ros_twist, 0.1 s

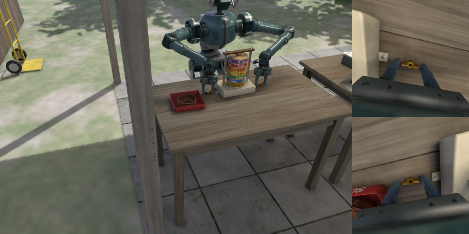R 422 -220 19, -1 0 -100, 0 100 0, 56. L 429 180 20, 0 0 -100, 1 100 0, 56. Base. Camera 1970 -870 1014, -78 21 -59, 27 96 -2

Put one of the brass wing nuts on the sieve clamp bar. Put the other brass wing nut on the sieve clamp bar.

right_twist: {linear: {x: 0.000, y: 0.000, z: 0.000}, angular: {x: 0.00, y: 0.00, z: 0.00}}
right_gripper: {position: 0.056}
left_twist: {linear: {x: 0.003, y: 0.005, z: -0.005}, angular: {x: 0.00, y: 0.00, z: 0.00}}
left_gripper: {position: 0.056}
cmd_vel: {linear: {x: 0.000, y: 0.000}, angular: {z: 0.00}}
